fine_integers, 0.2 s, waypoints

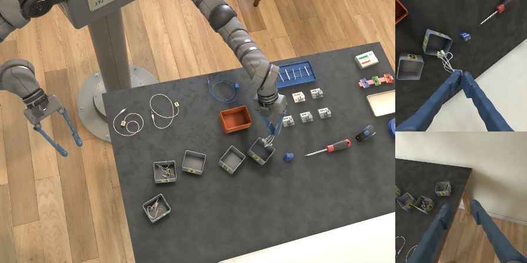R 494 -396 1098, 79 4 -61, 5 -100 0, 36. L 812 195 1032, 51 6 -86, 76 43 48, 0. Camera 941 -390 2226, -22 28 -93, 60 80 10
49399,-39633,109780,-28029,-709,-13698,3599,81175,19467,103177,14143,22798,4575,0

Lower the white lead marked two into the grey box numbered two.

49404,-39628,109784,-28025,-713,-13700,3599,81802,19353,101576,14140,22788,4592,0
